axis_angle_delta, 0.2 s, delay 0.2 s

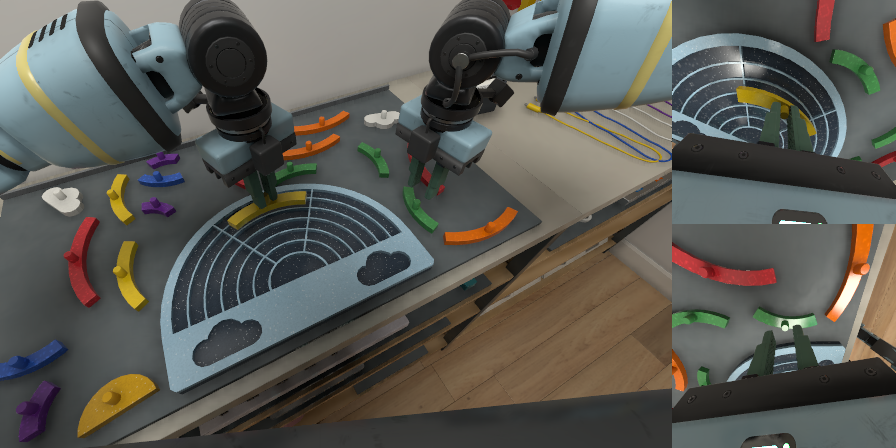R 526 -173 74, 1 0 -100, -82 -57 -1, 24. L 516 73 82, 0 0 -100, 67 -74 1, 11. Base. Head -5 53. Camera 196 -7 420, 60 -5 -79, -9 -100 0

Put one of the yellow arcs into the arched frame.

right position: 0.0 0.0 0.0
left position: 0.0 0.0 -0.8; gripper: 0.0
base: 0.0 0.0 0.0
